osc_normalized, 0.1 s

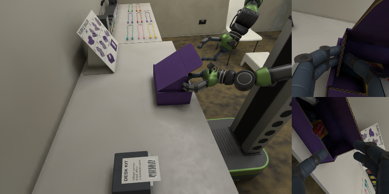R 356 -60 181, 94 4 -34, 33 -37 87, 46, tips 0 -32 145, 12 31 147, -12 31 147. L 482 102 116, 97 2 -24, 4 -100 8, 0, tips 0 8 143, 12 -5 142, -12 -7 145. Base. Camera 683 651 571, -3 -73 -68, -100 8 -3

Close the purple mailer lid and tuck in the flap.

[0.009, 0.037, 0.040, -0.112, 0.001, 0.023, 0.27, 0.000, 0.000, 0.000, 0.000, 0.000, 0.000, 0.000, 0.000, 0.000, 0.000, 0.000, 0.000, 0.000, 0.000, 0.000, 1.00, 0.000, 0.000, 0.000, 0.000, 0.000, 0.000, 0.000, 0.000, 0.000, 0.000, 0.000, 0.000]
